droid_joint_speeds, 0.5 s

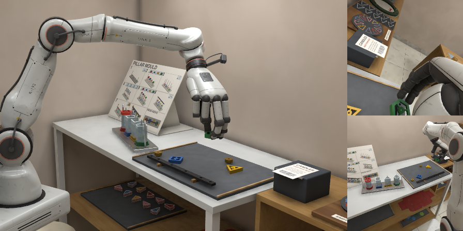R joints 45 18 82 -65 93 63, 388 -514 961, 0 0 -100, -62 -79 0, 40, tips 21 33 177, 34 94 178, 9 95 178, -14 59 83, -31 58 75. Torso joints 339. Base. Camera -880 -1124 1350, 84 49 -24, 51 -86 0

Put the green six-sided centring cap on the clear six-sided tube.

[-0.26, -0.41, 0.50, 0.18, -0.44, -0.16, 0.81, 0.000, 0.000, 0.000, 0.000, 0.000, 0.000, 0.000, 0.000, 0.000, 0.000, 0.000, 0.000, 0.000, 0.000, 0.000, 0.000, 0.000, 0.000, 0.000]
